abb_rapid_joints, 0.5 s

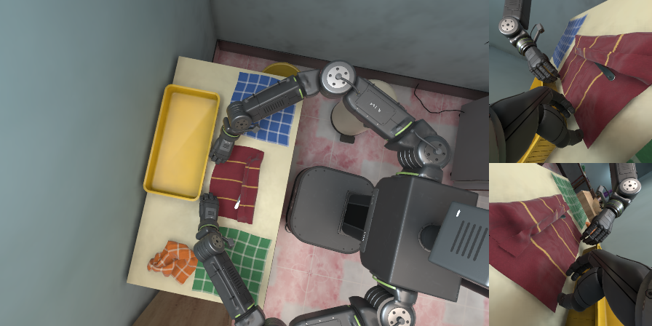R joints 90 32 -104 71 125 -43 -74, 629 -95 24, 31 3 -95, -1 100 3, 32, tips 13 18 104, 18 62 105, 3 62 105, -11 61 102, -23 63 92. L joints 90 36 -104 78 117 -39 -63, 619 101 24, 31 0 -95, -7 100 -3, 30, tips 13 -19 104, 18 -61 105, 4 -61 105, -10 -61 102, -23 -63 92. Torso joints 587. Base. Camera 517 -6 995, 2 -7 -100, -97 -26 0
T_ROB_R: MoveAbsJ [90.1,32.5,-104.3,71.4,125.1,-42.7,-74.3], vmax, fine, tool0;
T_ROB_R: g_MoveTo 31.7;
T_ROB_R: Set_thumb [12.7,17.8,104.0];
T_ROB_R: Set_index [17.7,62.1,104.9];
T_ROB_R: Set_middle [3.3,62.1,105.0];
T_ROB_R: Set_ring [-10.9,61.5,102.3];
T_ROB_R: Set_little [-23.1,62.8,92.0];
T_ROB_L: MoveAbsJ [90.2,35.8,-103.7,78.0,116.5,-39.2,-63.1], vmax, fine, tool0;
T_ROB_L: g_MoveTo 29.6;
T_ROB_L: Set_thumb [12.7,-18.9,104.2];
T_ROB_L: Set_index [17.5,-61.1,104.9];
T_ROB_L: Set_middle [3.8,-61.2,105.1];
T_ROB_L: Set_ring [-10.4,-61.0,102.3];
T_ROB_L: Set_little [-23.2,-62.9,91.6];
Set_torso [587.0];
Set_base [0.0,0.0,0.0];

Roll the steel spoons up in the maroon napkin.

T_ROB_R: MoveAbsJ [86.9,31.9,-101.3,66.9,127.2,-45.7,-81.0], vmax, fine, tool0;
T_ROB_R: g_MoveTo 27.6;
T_ROB_R: Set_thumb [12.9,18.8,104.6];
T_ROB_R: Set_index [17.7,60.1,104.9];
T_ROB_R: Set_middle [3.3,59.6,105.0];
T_ROB_R: Set_ring [-10.9,60.9,102.3];
T_ROB_R: Set_little [-23.1,61.8,92.0];
T_ROB_L: MoveAbsJ [87.8,36.4,-102.0,75.7,117.8,-39.9,-67.0], vmax, fine, tool0;
T_ROB_L: g_MoveTo 28.6;
T_ROB_L: Set_thumb [13.0,-18.9,104.6];
T_ROB_L: Set_index [17.5,-60.0,105.7];
T_ROB_L: Set_middle [3.8,-60.5,105.8];
T_ROB_L: Set_ring [-10.4,-60.2,102.3];
T_ROB_L: Set_little [-23.1,-62.4,91.7];
Set_base [0.1,0.0,0.0];
